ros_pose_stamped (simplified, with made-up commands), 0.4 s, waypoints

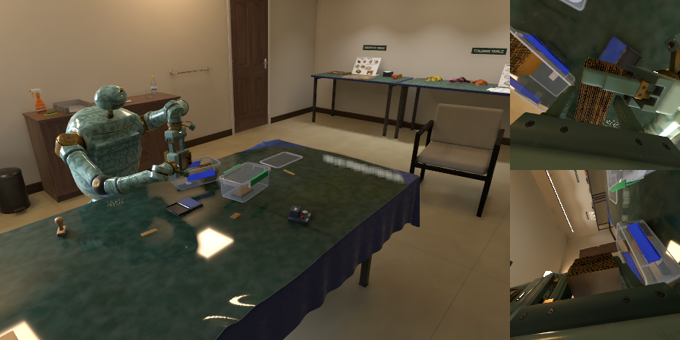R 640 43 214, -17 99 -2, 0 -2 -100, 64. L 604 23 240, 1 -1 -100, 18 -98 1, 70. Base. Camera 1783 -1126 800, -50 78 -38, 84 54 -1
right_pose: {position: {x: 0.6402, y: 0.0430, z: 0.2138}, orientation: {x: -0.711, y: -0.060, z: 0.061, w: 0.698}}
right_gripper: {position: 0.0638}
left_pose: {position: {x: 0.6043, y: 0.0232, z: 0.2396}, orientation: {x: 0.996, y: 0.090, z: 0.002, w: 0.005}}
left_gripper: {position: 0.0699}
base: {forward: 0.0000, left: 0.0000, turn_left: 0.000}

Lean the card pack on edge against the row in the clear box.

right_pose: {position: {x: 0.6405, y: 0.0433, z: 0.2142}, orientation: {x: -0.710, y: -0.062, z: 0.059, w: 0.699}}
right_gripper: {position: 0.0540}
left_pose: {position: {x: 0.6046, y: 0.0232, z: 0.2377}, orientation: {x: 0.996, y: 0.090, z: 0.001, w: 0.006}}
left_gripper: {position: 0.0419}
